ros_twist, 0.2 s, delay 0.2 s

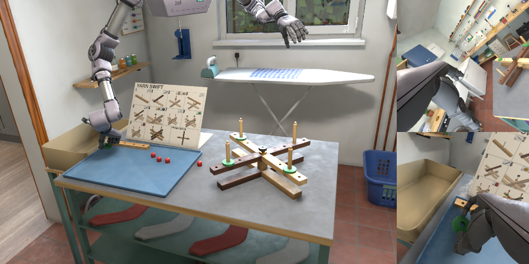R 4 -488 42, -28 -21 -94, -48 87 -5, 22, tips 15 21 108, 23 72 110, 5 43 68, -11 40 60, -27 38 55. L 418 317 436, 42 2 -91, -80 47 -36, 96, tips 15 12 123, 26 -105 124, 5 -106 125, -16 -106 122, -40 -102 103. Base. Camera 1383 -899 691, -75 52 -41, 59 81 -7

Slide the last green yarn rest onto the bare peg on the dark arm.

right_twist: {linear: {x: 0.206, y: 0.102, z: 0.074}, angular: {x: 0.00, y: 0.02, z: -0.69}}
right_gripper: {position: 0.007}
right_thumb: {thumb_x: 0.000, thumb_y: 0.000, thumb_z: 0.000}
right_index: {index_x: 0.000, index_y: 0.000, index_z: 0.000}
right_middle: {middle_x: 0.000, middle_y: 0.000, middle_z: 0.000}
right_ring: {ring_x: 0.000, ring_y: 0.000, ring_z: 0.000}
right_little: {little_x: 0.000, little_y: 0.000, little_z: 0.000}
left_twist: {linear: {x: 0.000, y: 0.000, z: 0.000}, angular: {x: 0.00, y: 0.00, z: 0.00}}
left_gripper: {position: 0.096}
left_thumb: {thumb_x: 0.000, thumb_y: 0.000, thumb_z: 0.000}
left_index: {index_x: 0.000, index_y: 0.000, index_z: 0.000}
left_middle: {middle_x: 0.000, middle_y: 0.000, middle_z: 0.000}
left_ring: {ring_x: 0.000, ring_y: 0.000, ring_z: 0.000}
left_little: {little_x: 0.000, little_y: 0.000, little_z: 0.000}
cmd_vel: {linear: {x: 0.000, y: 0.000}, angular: {z: 0.00}}
